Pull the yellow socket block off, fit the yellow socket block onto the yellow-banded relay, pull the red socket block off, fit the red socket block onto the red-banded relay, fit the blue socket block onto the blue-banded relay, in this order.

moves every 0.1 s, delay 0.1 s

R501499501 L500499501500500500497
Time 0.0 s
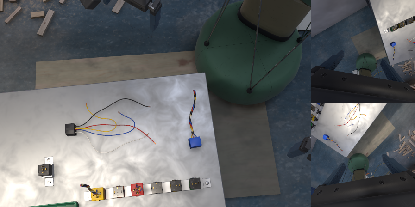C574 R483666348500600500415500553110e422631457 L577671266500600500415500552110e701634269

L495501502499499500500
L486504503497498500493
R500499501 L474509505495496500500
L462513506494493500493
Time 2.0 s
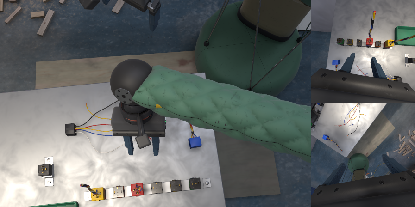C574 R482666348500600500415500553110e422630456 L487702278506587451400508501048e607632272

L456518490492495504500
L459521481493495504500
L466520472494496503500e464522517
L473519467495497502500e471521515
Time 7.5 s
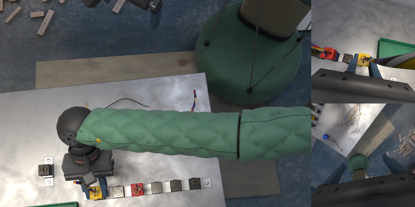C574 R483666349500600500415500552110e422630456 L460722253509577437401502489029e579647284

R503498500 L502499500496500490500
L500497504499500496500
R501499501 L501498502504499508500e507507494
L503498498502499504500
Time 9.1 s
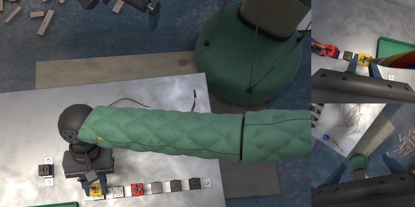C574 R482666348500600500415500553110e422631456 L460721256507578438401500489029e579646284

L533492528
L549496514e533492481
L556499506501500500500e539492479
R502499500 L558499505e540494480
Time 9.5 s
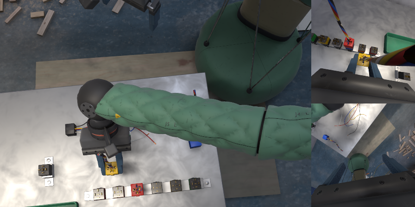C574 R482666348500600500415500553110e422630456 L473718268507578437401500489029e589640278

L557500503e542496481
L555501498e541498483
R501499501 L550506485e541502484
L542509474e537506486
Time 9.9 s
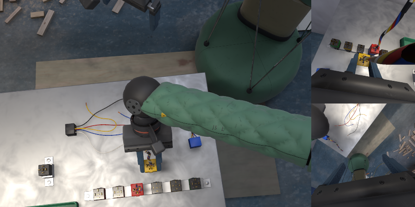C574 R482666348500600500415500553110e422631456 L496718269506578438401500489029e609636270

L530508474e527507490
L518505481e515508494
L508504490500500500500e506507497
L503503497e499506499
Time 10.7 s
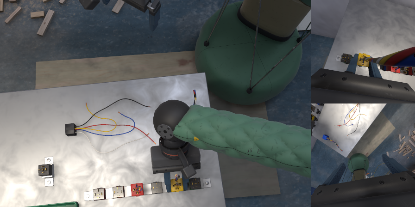C574 R482666348500600500415500553110e422631456 L510723258507578438401500489029e623638265

L501499501
hold
L501499502
R502498500
L501499501
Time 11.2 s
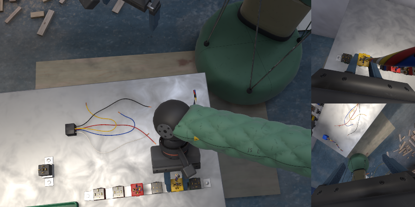C574 R482666348500600500415500553110e422631456 L510723258507578438401500489029e622638265

hold
hold
L501500500
L501501499
L501502500
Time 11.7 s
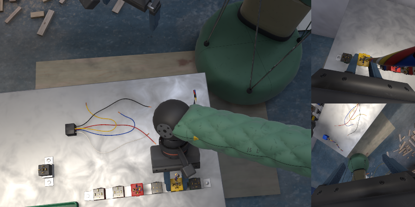C574 R482666348500600500415500553110e422631456 L510724258507578438401500489029e622638265

L501503500
L501503500
L501504500
L501505501
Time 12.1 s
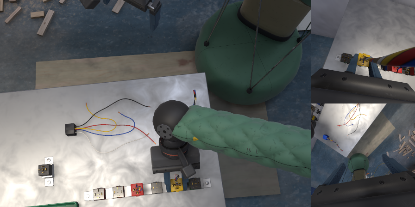C574 R483666348500600500415500553110e422631456 L510725258507578438401500489029e622639265

hold
hold
hold
L501505501
L501508501502500500500
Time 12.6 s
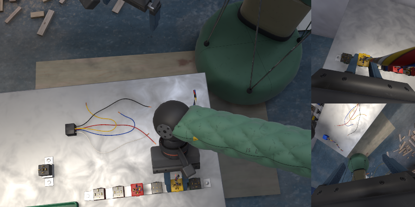C574 R483666348500600500415500553110e422631456 L510725258507578437401500489029e622639265

L501508500501500497500
L501508500500500495500
L501509501503500504500e502508498
L501509501506500512500
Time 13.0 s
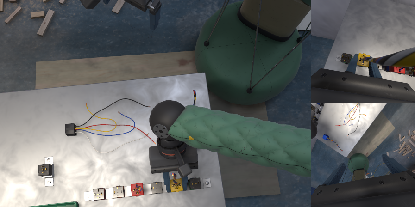C574 R482666348500600500415500553110e422631456 L510726258511577437401504488029e619639266

L502508500502500502500
R501499500 L501508500497500489500
L500508501501500498500
R500499500 L500508501506501512500e521514492
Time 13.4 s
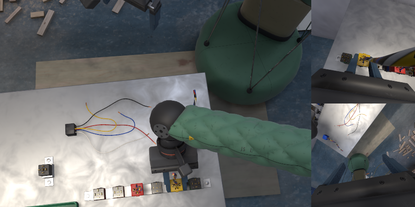C574 R482666348500600500415500553110e422631457 L510726258511576436401505488030e619639266

L502508500503501503500e502508498
R503498501 L502508500497500489500e474500507
L500508501500500498500
R500500500 L500508501506501511500
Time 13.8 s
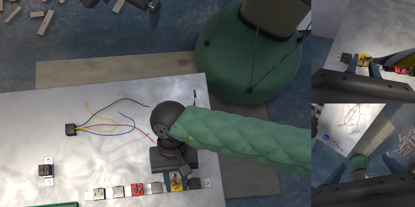C574 R482666349500600500415500553110e422631457 L510726258511576436401505488030e619639266

R503498499 L502508500503500503500
L502508500497500490500
L500508501500501497500e491503502
R499500501 L500508501506501511500
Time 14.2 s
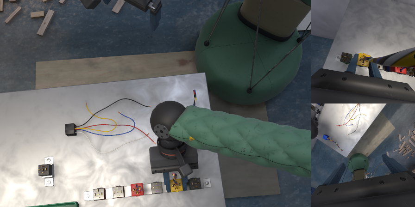C574 R483666348500600500415500553110e422631456 L510727258511576436401504488030e619640265

R502498500 L502508500503500504500
L502507500498500490500
L500508501500500497500
R500500501 L500508501505501509500
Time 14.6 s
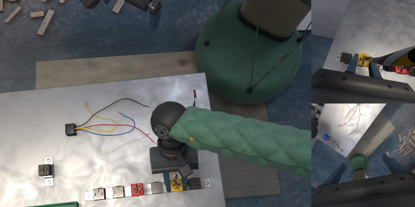C574 R483666348500600500415500553110e422631456 L510727258510577437401504488030e619640265

L502508500503500503500e503507498
R502498500 L502507500498500494500
L500507501499500496500
R501500500 L500506500502500501500
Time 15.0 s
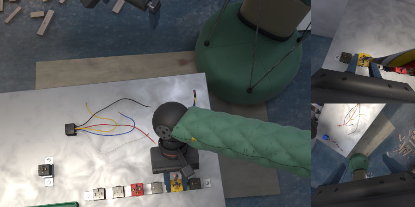C574 R482666348500600500415500553110e422631456 L510727258509577437401502489030e620640265

L502503500502500502500
R502498501e500499499 L501499500
R502498500e501497497 L501498500
hold
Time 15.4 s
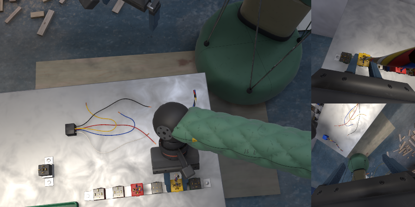C574 R482666348500600500415500553110e422631456 L510727258508578438401501489030e621640265

hold
hold
L501498500501500501514
hold
hold
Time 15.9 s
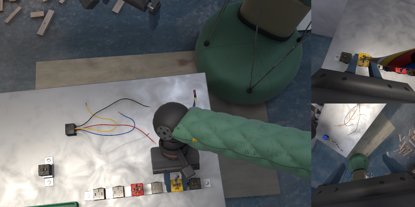C574 R482666348500600500415500553110e422630456 L510727258507578438401500489038e622640265

hold
hold
hold
hold
L500492507
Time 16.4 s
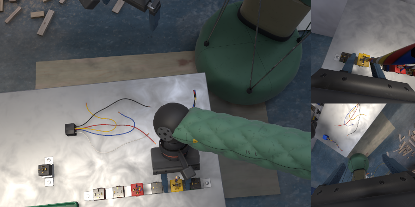C574 R482666348500600500415500553110e422630456 L510727258507579439401500489044e622640265

L499484514
L499479519e492490504
L499479520
L496478520
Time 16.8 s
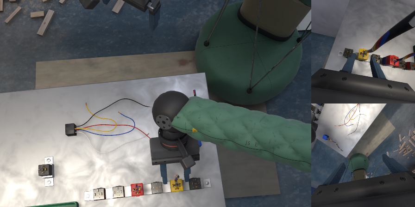C574 R482666348500600500415500553110e422630457 L509721264507579439401500489044e621637266

L491479519
L475486511e471498510
L457493502e457504514
L451499496e454511515
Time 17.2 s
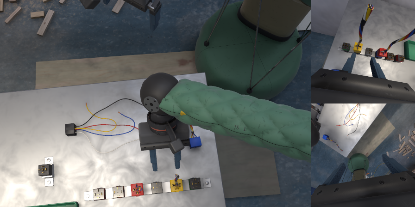C574 R483666348500600500415500553110e422630456 L500713270507579439401500489044e615633268

L455503492e459514514
L472508488
L490512485
L500515483
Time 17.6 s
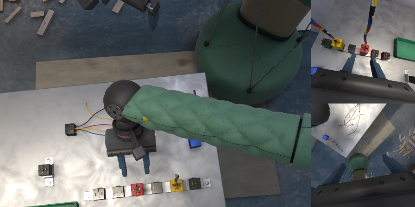C574 R482666348500600500415500553110e422630456 L484716266508579439401501488044e600636274

R503498500 L503514484
L503513486
L503514487
L502513488e496511500
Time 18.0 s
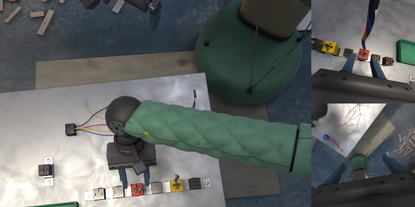C574 R483666348500600500415500553110e422630456 L485723259507579439401500489044e600641272

R501499501 L502511489
L502505494
hold
hold
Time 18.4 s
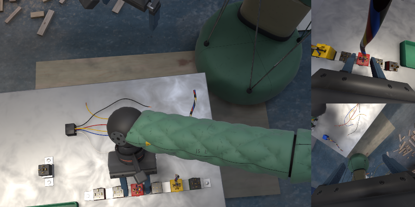C574 R482666348500600500415500553110e422630456 L485727256507579439401500489044e600644272

L501498500500500500460
L501499500500500500460
L501499501500500500460
L501499501500500500468
hold
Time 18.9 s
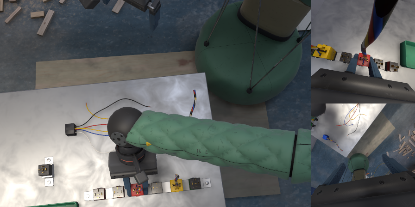C574 R482666348500600500415500553110e422630456 L485727255507579439401500489030e601644272

R501499500
L501499500
hold
hold
hold
L500499501
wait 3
L501494501499500500500
L501491501498500500500
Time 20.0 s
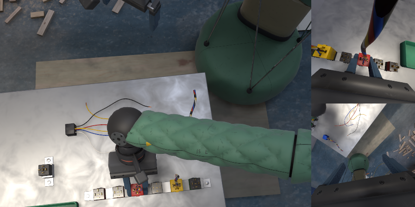C574 R482666348500600500415500553110e422630456 L485727255507579439401500489029e600644272

L501489501497500496500
L501488501496500495500
L500488501500500504500
L500489501503500512500e514503493
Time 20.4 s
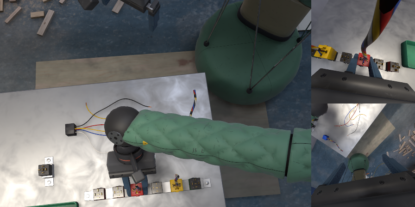C574 R482666348500600500415500553110e422630456 L485727255511577438401504489030e599643273

L501488500499500502500e497497502
L501488501493500489500e474495513
L500488502497500498500e489499505
L500489501503500512500e516505492
